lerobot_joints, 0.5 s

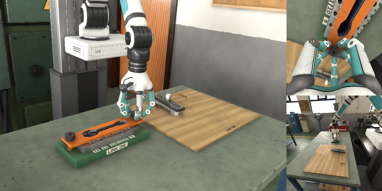R joints 17 33 108 0 39 -168, 547 -147 77, -1 0 -100, -88 48 0, 39, tips 0 -28 146, 26 -9 147, 16 22 146, -16 23 146, -26 -8 147. Torso joints 742. Base. Camera 1150 -684 457, -68 64 -36, 67 74 6
{"j1.pos": 16.9, "j2.pos": 33.3, "j3.pos": 108.3, "j4.pos": -0.2, "j5.pos": 38.6, "j6.pos": -168.1, "grip.pos": 25, "thumb_x.pos": 0.0, "thumb_y.pos": -27.6, "thumb_z.pos": 146.3, "index_x.pos": 26.5, "index_y.pos": -8.6, "index_z.pos": 146.7, "middle_x.pos": 16.1, "middle_y.pos": 22.3, "middle_z.pos": 146.2, "ring_x.pos": -16.0, "ring_y.pos": 22.6, "ring_z.pos": 146.1, "little_x.pos": -26.1, "little_y.pos": -8.5, "little_z.pos": 146.6, "t1.pos": 741.5, "forward.pos": 0.0, "left.pos": 0.0, "turn_left.pos": 0.0}

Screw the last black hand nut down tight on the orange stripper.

{"j1.pos": 16.9, "j2.pos": 33.3, "j3.pos": 108.4, "j4.pos": -0.3, "j5.pos": 38.2, "j6.pos": -149.3, "grip.pos": 17, "thumb_x.pos": 0.0, "thumb_y.pos": -20.8, "thumb_z.pos": 146.8, "index_x.pos": 19.1, "index_y.pos": -5.8, "index_z.pos": 146.9, "middle_x.pos": 12.8, "middle_y.pos": 17.1, "middle_z.pos": 146.8, "ring_x.pos": -12.9, "ring_y.pos": 17.9, "ring_z.pos": 146.7, "little_x.pos": -19.7, "little_y.pos": -6.3, "little_z.pos": 146.8, "t1.pos": 741.5, "forward.pos": -0.2, "left.pos": 0.1, "turn_left.pos": 0.0}
